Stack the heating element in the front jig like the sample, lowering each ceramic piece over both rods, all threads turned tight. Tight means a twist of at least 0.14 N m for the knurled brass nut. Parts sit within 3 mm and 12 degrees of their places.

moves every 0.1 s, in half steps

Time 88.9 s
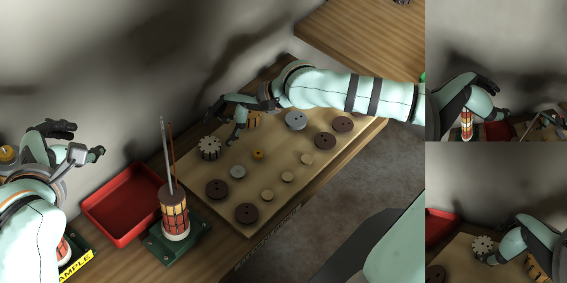C552 R497722429451576458434500575035t513506605i513572606m506537562e605681408 L455641362551557564578500437040t513487604i518435605m504434605e462667264

R480516481
R482526484
R489524491
R498516498
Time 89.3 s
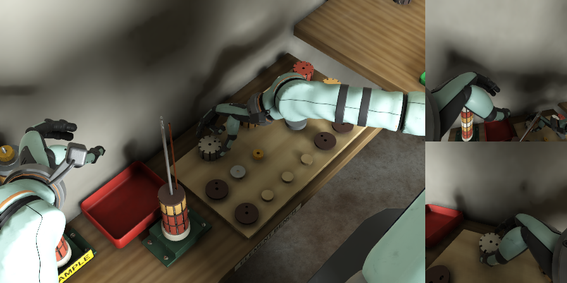C552 R493727427451576458434500575035t513506605i513572606m506537562e600683406 L455641361551557564578500437040t513487604i518435605m504434605e462667264

R502506498
hold
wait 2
Rt500505500i500497500
Rt500511500i500491500
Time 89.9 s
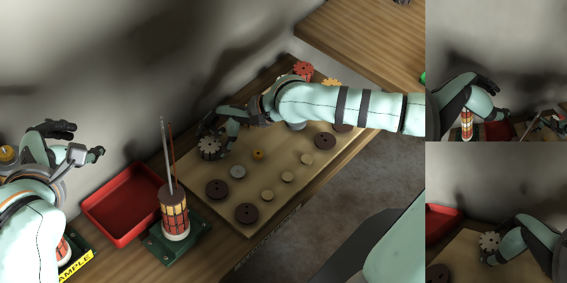C552 R494728427451576458434500575034t513507605i513572606m506537562e600683406 L455641361551557564578500437040t513487604i518435605m504434605e462667264

Ri500491500
Rt500500499i500498500
Rt500502499i500499499
Rt501509499i501492499m500500498
Rt501515498i501487498m500500497
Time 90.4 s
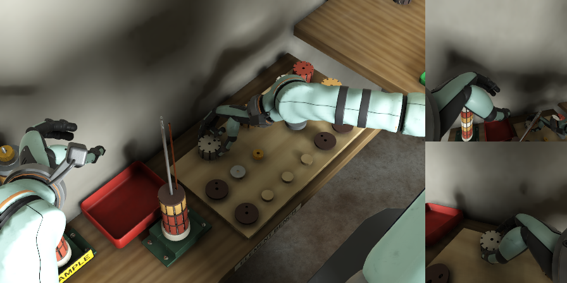C552 R494728427451576458434500575027t512512604i513567606m506537562e600683406 L455641361551557564578500437040t513487604i518435605m504434605e462667264

hold
R502486498t501517497i501483497m500500497
R502464498m500500497
R501438494t502517497i502483497
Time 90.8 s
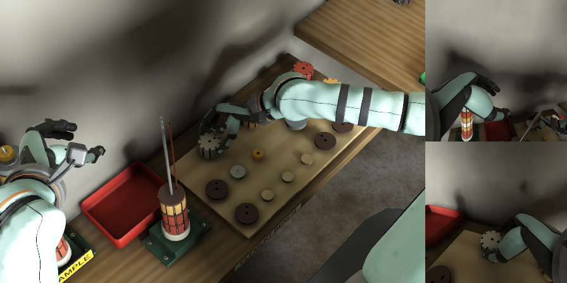C552 R494724427451577458434500575024t512514604i512566605m506537558e601683406 L455641362551557564578500437040t513487604i518435605m504434605e462667264

R496414485500498500500m500500497
R493402477500496500500
R492402469500494500500e491492509
R490404464500494502500m500500498e485492510
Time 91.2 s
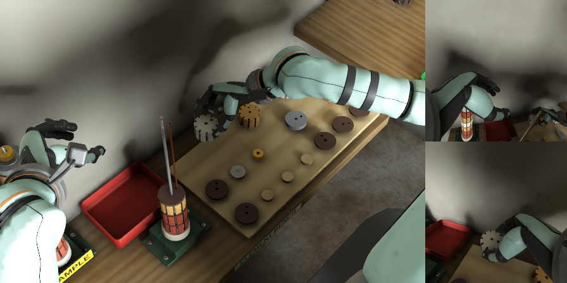C552 R492705422453577457432500574024t512514604i513566605m506537555e601681408 L455641362551557564578500437040t513487604i518435605m504434605e462667264

R489404462500494502500
R489404462500494500500
R489404462500494500500m500501499
R489404462498494500500
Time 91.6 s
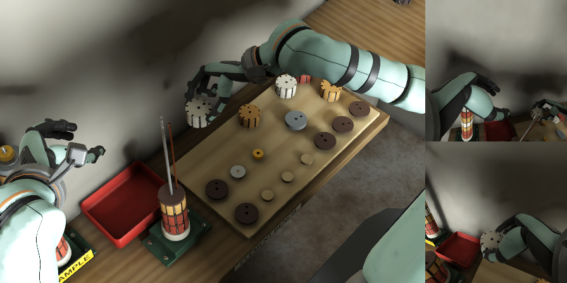C552 R489684414454577455430499571024t512514604i513566605m506537553e596678412 L455641362551557564578500437040t513487604i518435605m504434605e462667264

R489404462498494500500
R491404463500494500500
R491402463500494502500
R489404462500494502500
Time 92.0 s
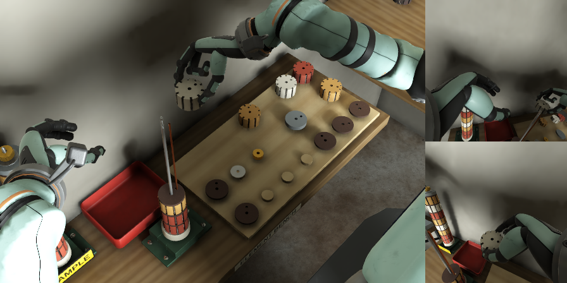C552 R487663405456576453427500568025t512514604i513566605m506538553e586670419 L455641361551557564578500437040t513487604i518435605m504434605e462667264

R489404462500494500500
R487408458500494500500
R487416448500494500500
R482440435e440462496
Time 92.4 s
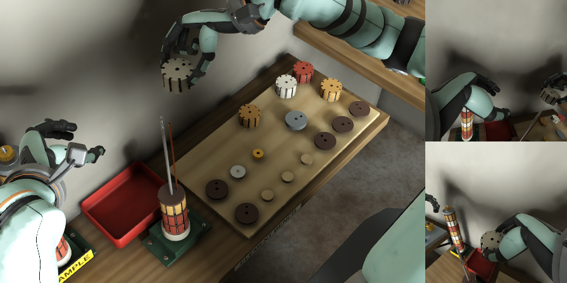C552 R483644395458577451424500565025t512514604i513566605m506538553e574657424 L455641362551557564578500437040t513487604i518435605m504434605e462667264

R476474422
R479500429498498502500
R488512452
R495512475
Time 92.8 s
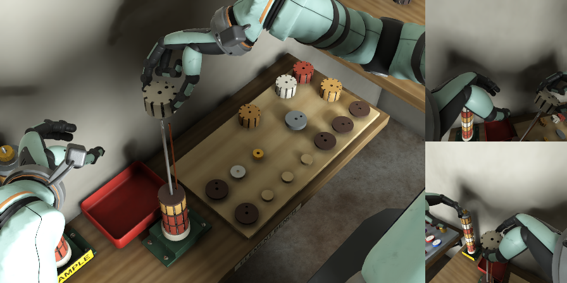C552 R479642381459576450423500564025t512514604i513566605m506538553e564656419 L455641361551557564578500437040t513487604i518435605m504434605e462667264

hold
hold
hold
hold
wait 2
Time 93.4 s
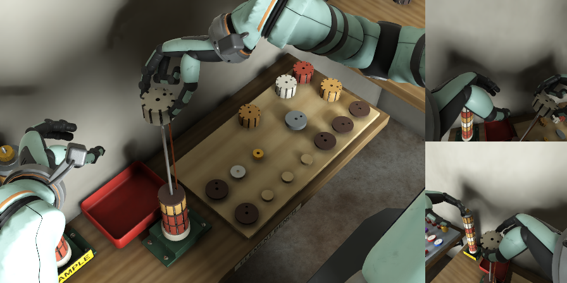C552 R478643380458576450423500564025t512514604i513566605m506538553e564657418 L455641361551557564578500437040t513487604i518435605m504434605e462667264

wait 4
R504496499
R504498497500502498500
R506502497500506498500
R506504499
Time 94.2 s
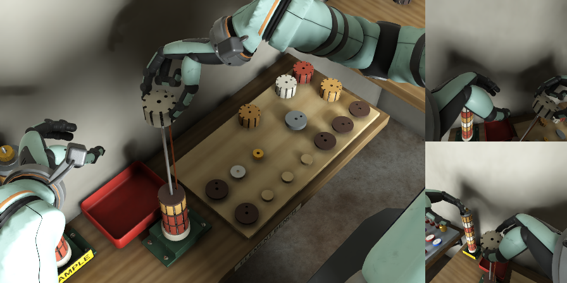C552 R479644380458577451425501566025t512514604i513566605m506538553e564657418 L455641361551557564578500437040t513487604i518435605m504434605e462667264

R504506499
R502506498
R502508500
R504506501
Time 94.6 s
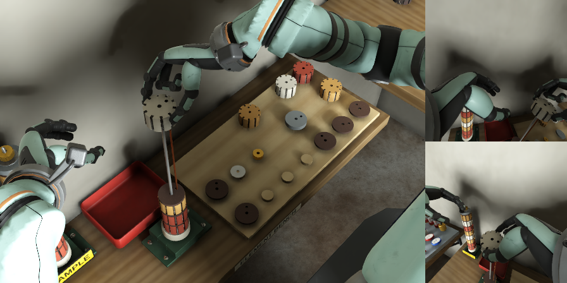C552 R479646380458576451425501566025t512514604i513566605m506538553e565658418 L455641361551557564578500437040t513487604i518435605m504434605e462667264

hold
hold
R502498500
R502510500
R504522499
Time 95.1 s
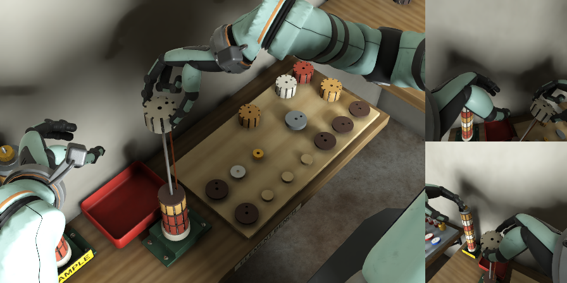C552 R479648380458577451425501566025t512514604i513566605m506538553e566659417 L455641361551557564578500437040t513487604i518435605m504434605e462667264

R504528499
R504532501
R502554500
R502578500
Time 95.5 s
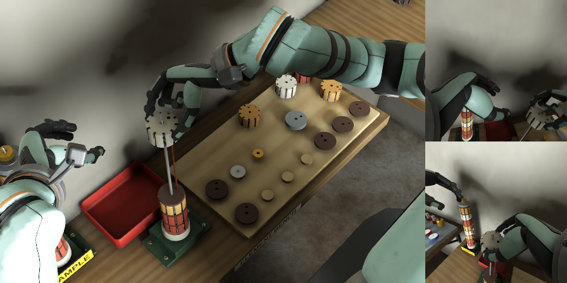C552 R479657380458576451425501566025t512514604i513566605m506538553e570665415 L455641361551557564578500437040t513487604i518435605m504434605e462667264

R504590501
R504596501
R502596500
R502592500
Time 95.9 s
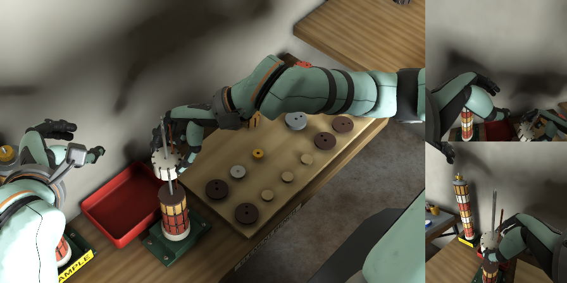C552 R479676380458576451425501566025t512514604i513566605m506538553e579675410 L455641361551557564578500437040t513487604i518435605m504434605e462667264

R504578499
R504558499
R502538500
R502520500
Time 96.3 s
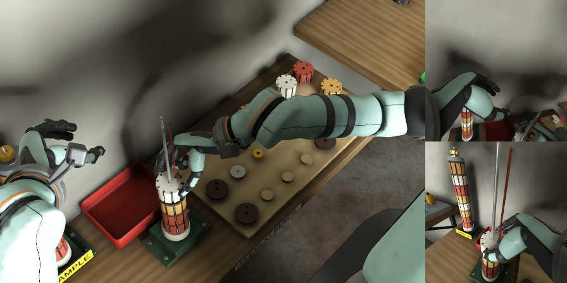C552 R479693380458576451425500566025t512514604i513566605m506538553e584680406 L455641361551557564578500437040t513487604i518435605m504434605e462667264

R504506501
hold
R502496500
hold
Rt502513498i501487498
R502498500t501504500i500496500
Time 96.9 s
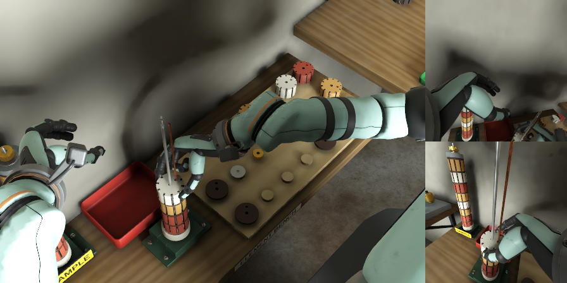C552 R479694380458576451425501566025t513514604i513566605m506538553e584680406 L455641361551557564578500437040t513487604i518435605m504434605e462667264

Rt500499500i500501500
Rt500499500i500501500
R506496503t499498500i500502500
R518496516t500498500i500502500
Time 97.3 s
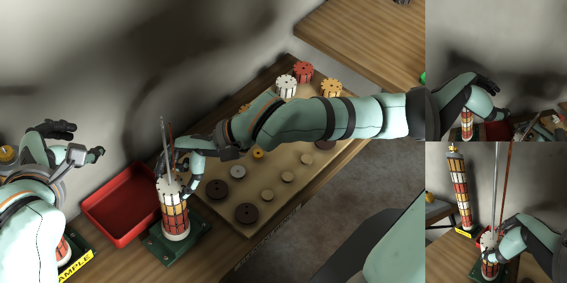C552 R479694380458576451425501566028t513512605i513568606m506538553e585680406 L455641361551557564578500437040t513487604i518435605m504434605e462667264

R534498535t500495500i500504500m500500501
R552502549500502500500m500499505
R569508559500508500500i500502500m500498506
R581516559500512500500m500499506
